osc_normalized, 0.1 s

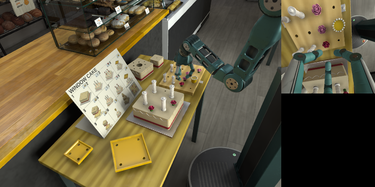R 319 -286 89, -1 2 -100, -39 92 2, 37, tips 0 -27 153, 23 13 152, -23 14 153. Base. Camera 442 666 782, 10 -75 -65, -100 -7 -7

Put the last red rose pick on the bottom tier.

[-0.008, -0.022, -0.096, 0.002, -0.002, -0.021, 0.50, 0.000, 0.000, 0.000, 0.000, 0.000, 0.000, 0.000, 0.000, 0.000, 0.000, 0.000, 0.000]
